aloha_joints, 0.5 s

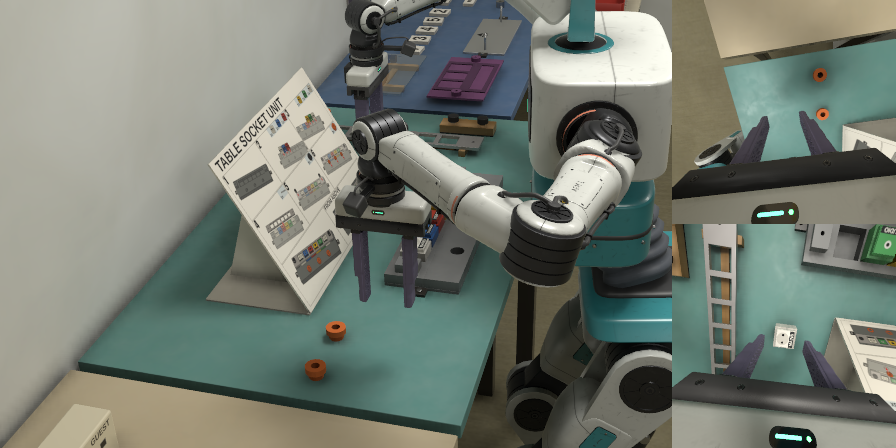R joints 115 57 -117 102 -78 81 51, 459 -312 75, 0 1 -100, 18 98 1, 72. L joints 116 76 -103 124 -78 97 -52, 350 330 123, 0 0 -100, 99 -17 0, 57. Torso joints 330. Base. Camera 171 1582 965, 17 -85 -49, -99 -16 -7
[2.029, 1.329, -1.799, 2.163, -1.360, 1.689, -0.905, 0.44, 2.005, 0.996, -2.047, 1.773, -1.359, 1.421, 0.887, 0.56, 0.330, 0.000, 0.000, 0.000]

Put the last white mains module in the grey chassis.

[2.029, 1.328, -1.799, 2.162, -1.360, 1.689, -0.905, 0.44, 1.983, 0.996, -2.053, 1.781, -1.378, 1.396, 0.893, 0.56, 0.330, 0.000, 0.000, 0.000]
